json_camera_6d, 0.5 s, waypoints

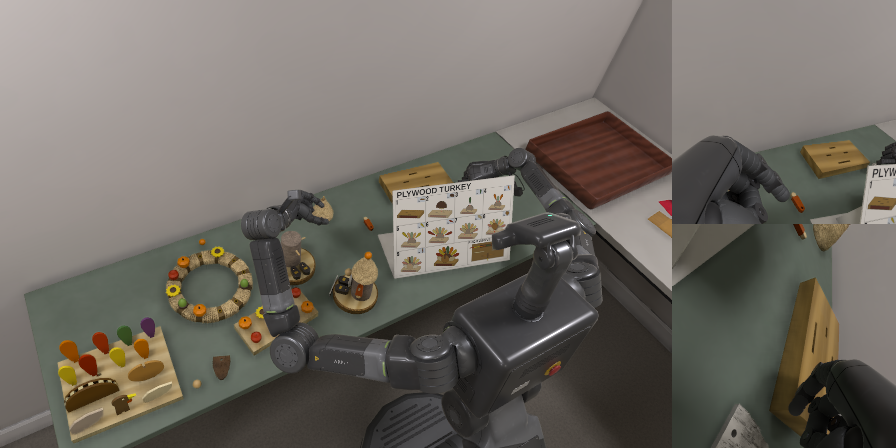R 483 -142 1940, -14 24 96, -98 7 -16, 36, tips 15 12 112, 15 82 113, 6 43 74, -9 40 66, -21 39 59. L -37 -30 1409, 76 29 59, 21 75 -63, 27, tips 15 -18 124, 15 -76 126, 6 -44 74, -10 -40 66, -22 -39 60. Base. Camera 1374, 7 -65 -75
{"right": {"position": [0.483, -0.142, 1.940], "rotation": [0.104, 0.968, -0.228, -0.984, 0.068, -0.163], "gripper": 0.036, "thumb": [0.015, 0.012, 0.112], "index": [0.015, 0.082, 0.113], "middle": [0.006, 0.043, 0.074], "ring": [-0.009, 0.040, 0.066], "little": [-0.021, 0.039, 0.059]}, "left": {"position": [-0.037, -0.030, 1.409], "rotation": [0.620, -0.601, -0.504, 0.210, 0.747, -0.631], "gripper": 0.027, "thumb": [0.015, -0.018, 0.124], "index": [0.015, -0.076, 0.126], "middle": [0.006, -0.044, 0.074], "ring": [-0.010, -0.040, 0.066], "little": [-0.022, -0.039, 0.060]}, "base": [0.000, 0.000, 0.000]}

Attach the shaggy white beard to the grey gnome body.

{"right": {"position": [0.480, -0.115, 1.972], "rotation": [0.114, 0.968, -0.225, -0.984, 0.079, -0.158], "gripper": 0.036, "thumb": [0.015, 0.012, 0.112], "index": [0.015, 0.082, 0.113], "middle": [0.006, 0.043, 0.075], "ring": [-0.009, 0.040, 0.066], "little": [-0.021, 0.039, 0.058]}, "left": {"position": [-0.037, -0.029, 1.409], "rotation": [0.620, -0.601, -0.505, 0.210, 0.747, -0.631], "gripper": 0.027, "thumb": [0.015, -0.018, 0.124], "index": [0.015, -0.076, 0.126], "middle": [0.006, -0.044, 0.074], "ring": [-0.010, -0.040, 0.065], "little": [-0.021, -0.039, 0.060]}, "base": [0.000, 0.000, 0.000]}
